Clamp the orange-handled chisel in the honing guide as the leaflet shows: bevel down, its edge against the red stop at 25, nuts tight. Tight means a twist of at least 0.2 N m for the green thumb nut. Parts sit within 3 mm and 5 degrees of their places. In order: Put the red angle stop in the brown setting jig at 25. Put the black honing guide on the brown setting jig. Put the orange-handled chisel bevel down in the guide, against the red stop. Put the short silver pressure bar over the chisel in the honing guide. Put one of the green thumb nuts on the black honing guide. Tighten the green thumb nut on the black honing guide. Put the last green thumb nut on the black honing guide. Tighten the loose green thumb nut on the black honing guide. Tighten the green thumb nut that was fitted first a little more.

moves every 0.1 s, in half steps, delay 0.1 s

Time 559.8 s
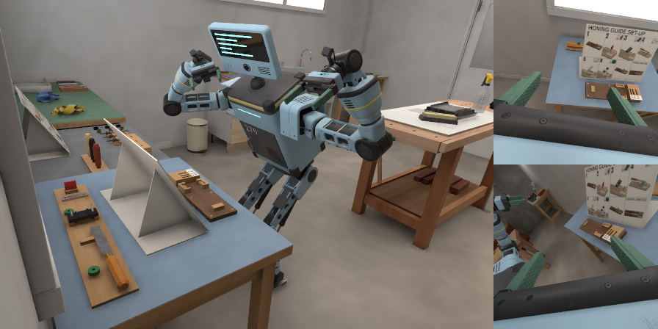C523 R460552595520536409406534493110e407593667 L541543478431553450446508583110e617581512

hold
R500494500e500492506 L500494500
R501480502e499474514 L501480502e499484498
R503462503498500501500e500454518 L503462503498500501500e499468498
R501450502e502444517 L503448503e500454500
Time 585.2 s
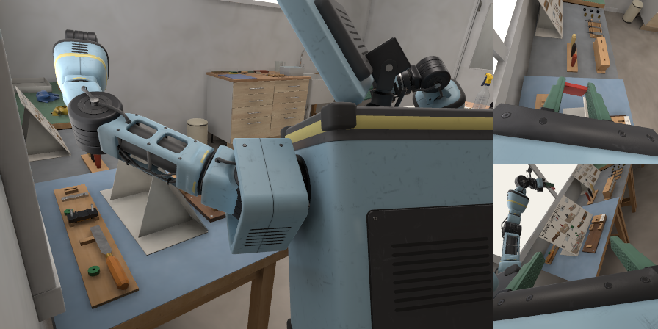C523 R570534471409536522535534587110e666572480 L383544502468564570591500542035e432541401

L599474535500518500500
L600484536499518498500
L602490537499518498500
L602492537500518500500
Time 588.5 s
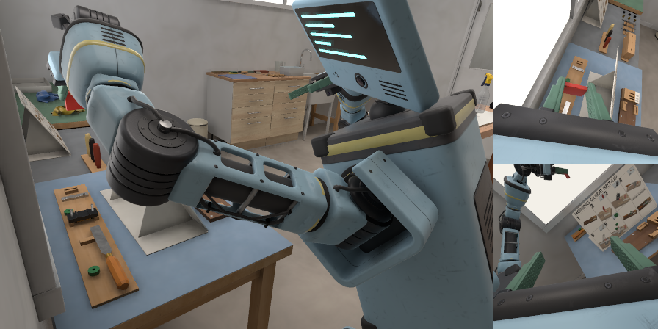C523 R539534474416536459471534589110e606572542 L404536427444564552568500573035e475535341

hold
hold
hold
hold
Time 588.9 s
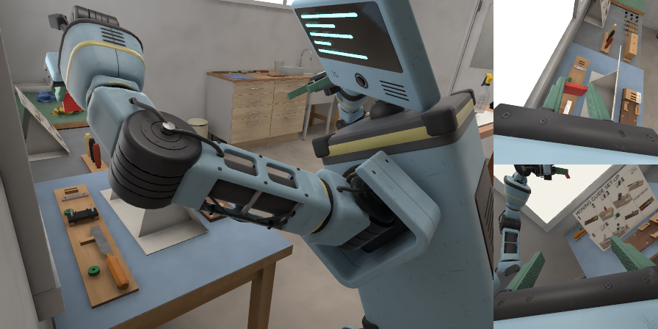C523 R539534473416536459471534589110e606572542 L404537426444564552568500573035e475535341

E494500
E472500
E440499
E406498
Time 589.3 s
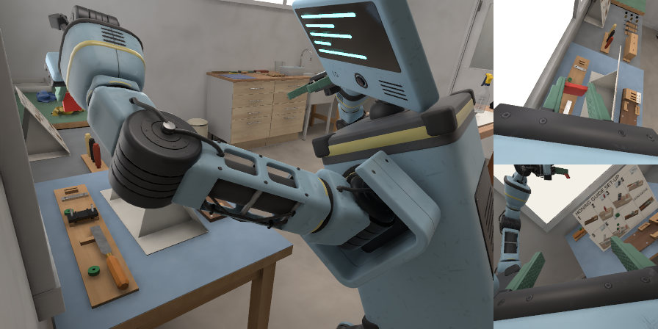C523 R539534474416536459471534589110e606572542 L404537426444564552568500573035e475535341

E383498
E375498
E385498
E412498
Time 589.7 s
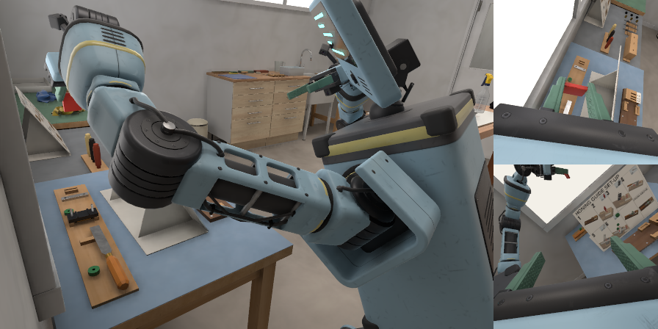C523 R539534474416536459471534589110e606572542 L404537426444564552568500573035e475535341

E447499
hold
hold
hold
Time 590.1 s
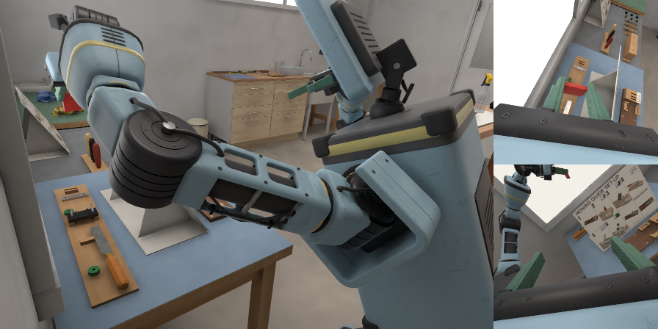C523 R539534474416536459471534589110e606572542 L404537426444564552568500573035e475535341

hold
hold
hold
L512504523500502500500
L526506547500504500500
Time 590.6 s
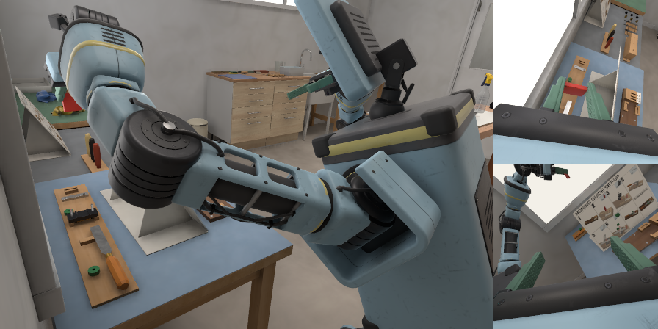C523 R539534474416536459471534589110e606572542 L404537427444564552568500573035e475535341

L541510571500504500500
L548514585500506500500
L552516592500508500500
L553514594500508500500e496486552
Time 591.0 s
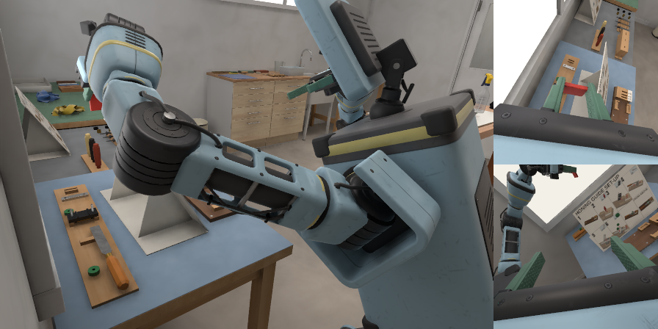C523 R539534474416536459471534589110e606572542 L414539443446564555571500570035e474534348

L551518595500508500500e498484556
L551526593500506500500e499490557
L548538592500506500500e497500558
L544546590500506500500e497506561
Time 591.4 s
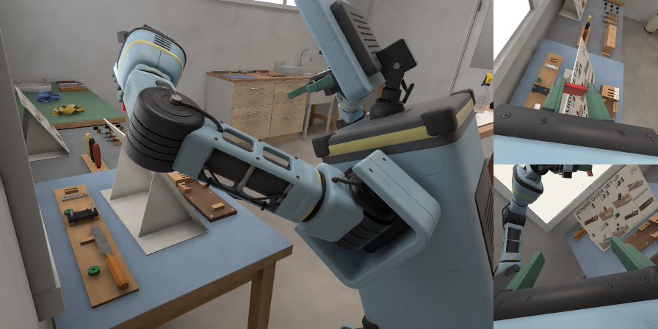C523 R539534474416536459471534589110e606572542 L425544464449565557575500566035e473531360

L540552585501506502500e499506557
L537564580500506500500
L533568578500506500500
L528572573500504500500
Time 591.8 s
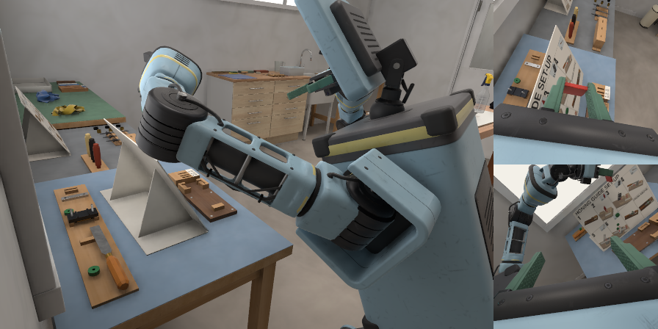C523 R539534474416536459471534589110e606572542 L435558484452565560578500562035e473535376

L527578572500504500500
L527578572
L524580569
L522582565501502502500
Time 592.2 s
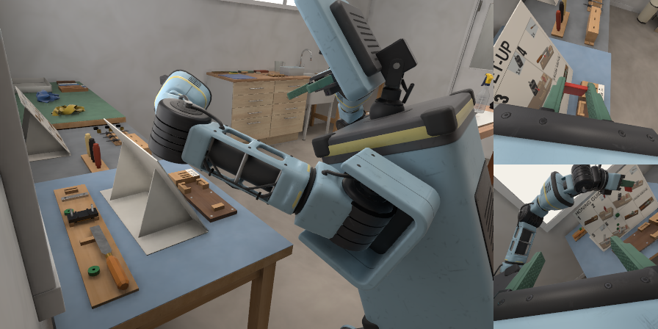C523 R539534474416536459471534589110e606572542 L440576500454565560579500561035e474542390

L519584565
L518584563e520540562
L518584563e526542568
L518586563e530552568
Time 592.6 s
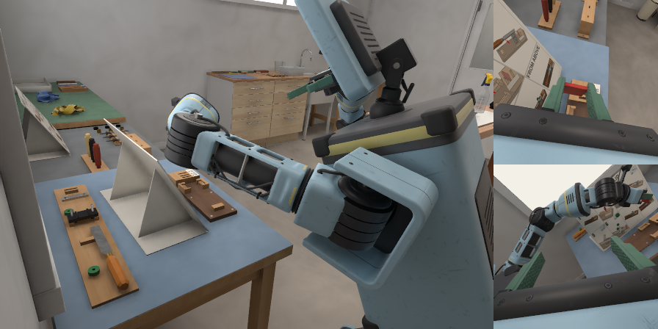C523 R539534474416536459471534589110e606572542 L444592512454564561580500560035e477549401

L517586561e536554567
L514576556
L510562535
L505548518
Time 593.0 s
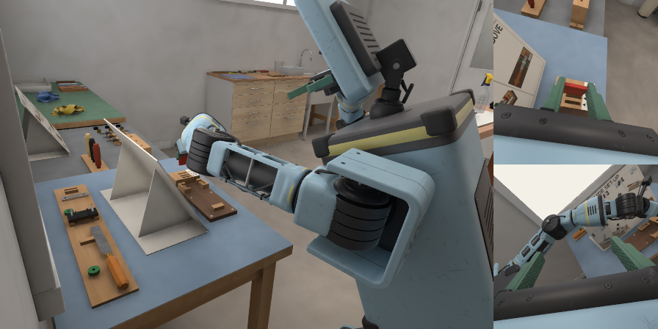C523 R539534474416536459471534589110e606572542 L448611526454565561580500560035e486563417

L500524504
L500508500
hold
hold
L498508501494500494500
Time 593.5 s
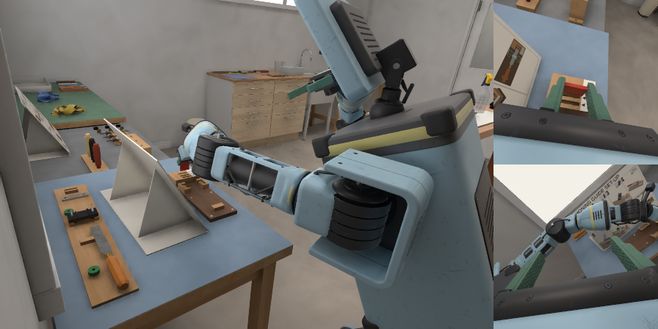C523 R539534474416536459471534589110e606572542 L448615526454564561580500560035e487565418

L497516504487500489500
L498518505484500488500
L498516505485500490500
L499514503
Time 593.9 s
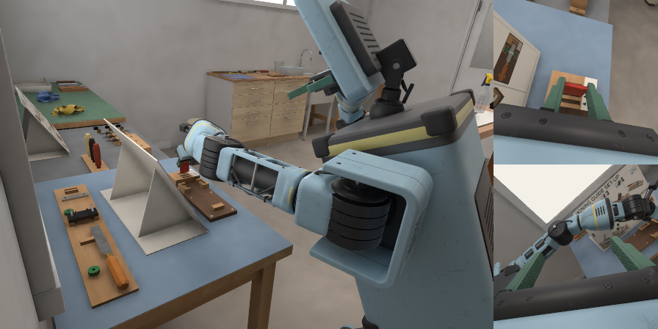C523 R539534474416536459471534589110e606572542 L448617527458572556580500560035e492567423

L501512502
L498510501
hold
L498500501505498504500
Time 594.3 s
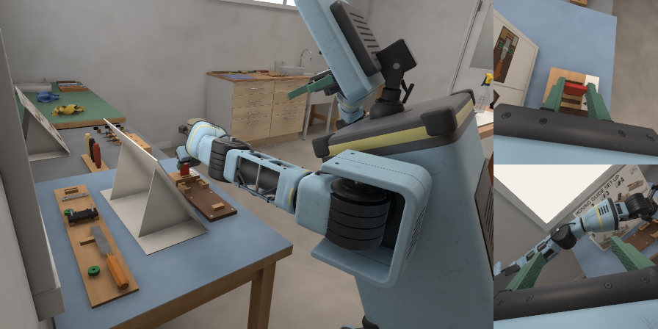C523 R539534474416536459471534589110e606572542 L447620527460574553580500560035e495569426

L502500499511498508500
L500500496512500509500
L502502495514502508500
L503504496511502508500
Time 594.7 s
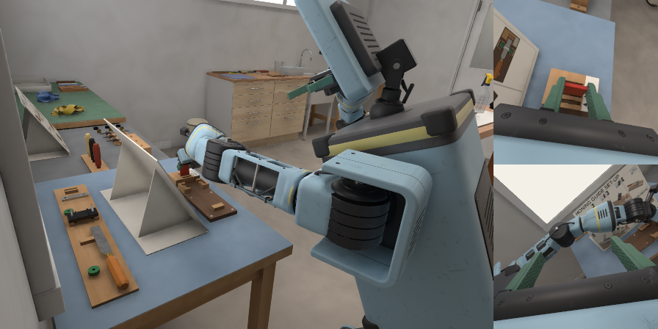C523 R539534474416536459471534589110e606572542 L448620527455568558579500561035e490568421

L503506496507500505500
L502510499
L500512500
L500514500
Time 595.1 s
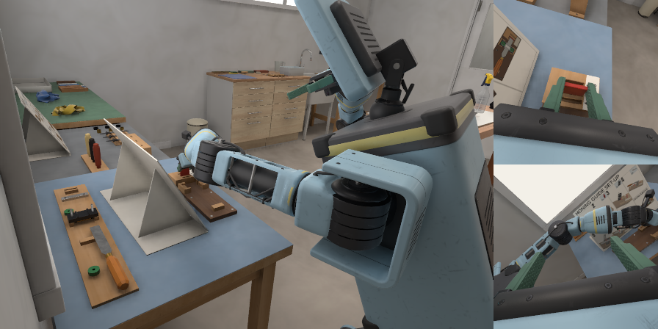C523 R539534474416536459471534589110e606572542 L448621526454564561580500561035e488568419

L500514500
L500510500
hold
hold
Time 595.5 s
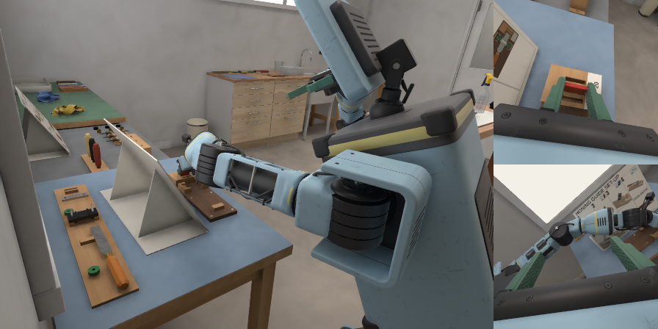C523 R539534474416536459471534589110e606572542 L448624526454564561580500561035e489570419

hold
L500500500500500500515
hold
hold
hold
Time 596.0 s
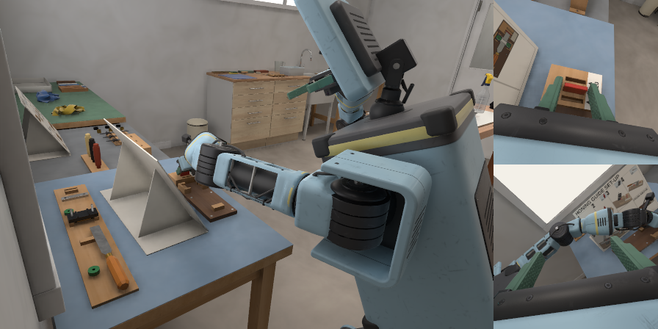C523 R539534474416536459471534589110e606572542 L448624526453564561580500561050e489570419

hold
hold
L500476500
L498450496500500500506
L490430485e480452479
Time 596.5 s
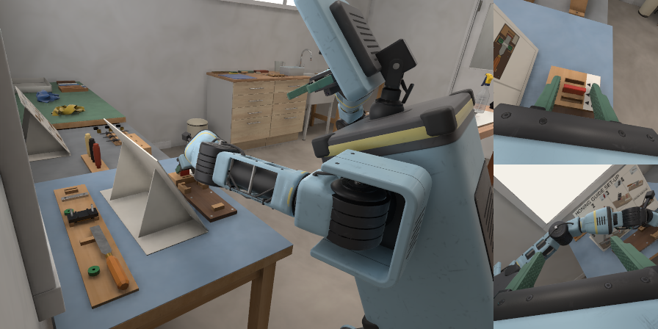C523 R539534474416536459471534589110e606572542 L448621526453564561580500561051e488569419

L481424474500500500508e474446469
L468416463
L465414456500500500509
L464412454
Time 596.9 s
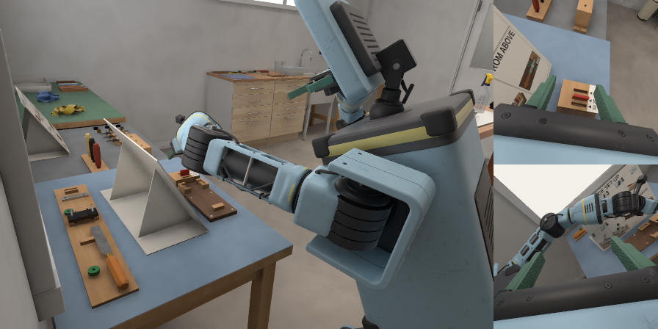C523 R539534474416536459471534589110e606572542 L442601519453563562579500561073e481556409

L464414454499500498508
L462412455
L462412455500502500509
L464412454
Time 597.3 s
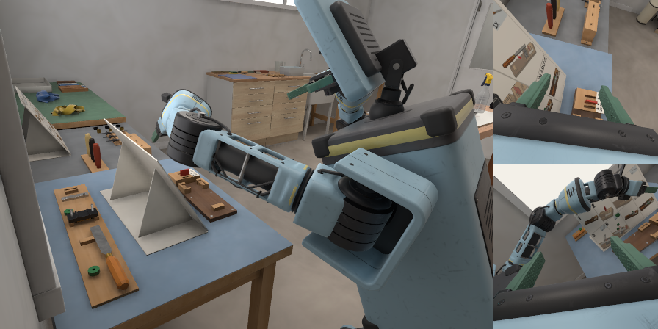C523 R539534474416536459471534589110e606572542 L434582509454564562580500560090e477547399

L463414452500500500508
L460416451e495462471
L456420449500500500505
L452428442
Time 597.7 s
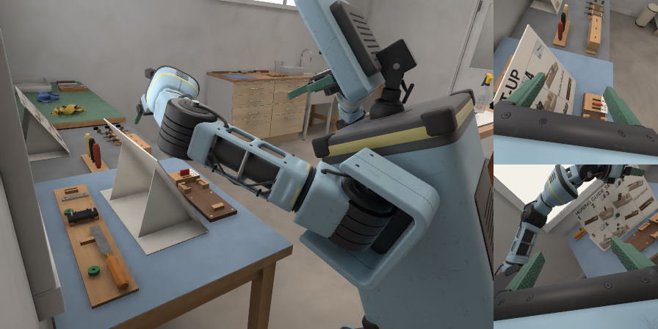C523 R539534474416536459471534589110e606572542 L425563498454563562580500560103e476539391

L446444434500500500503
L439458426
L436472423
L432488421
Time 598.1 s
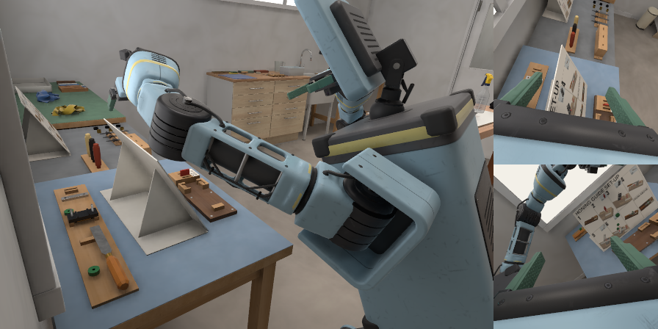C523 R539534474416536459471534589110e606572542 L414554484454563562580500560106e474538385

L432504421497502499500
L436522423
L439540429500500500500
L446562438
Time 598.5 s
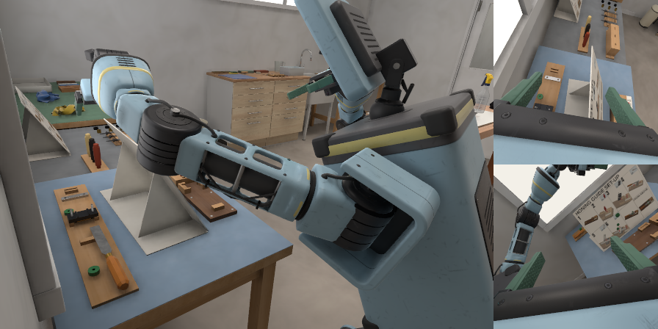C523 R539534474416536459471534589110e606572542 L398558465454564562580500559106e470543374

L458580452
L471592468
L480600479e492540477
L485604485
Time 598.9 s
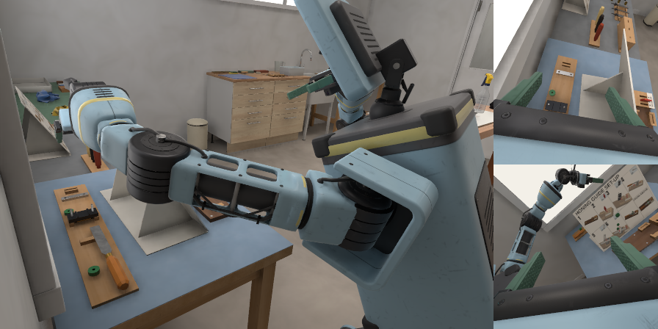C523 R539534474416536459471534589110e606572542 L390577457454564562580500560106e468552368

L487604489
L487606489
L487604489
L487602489
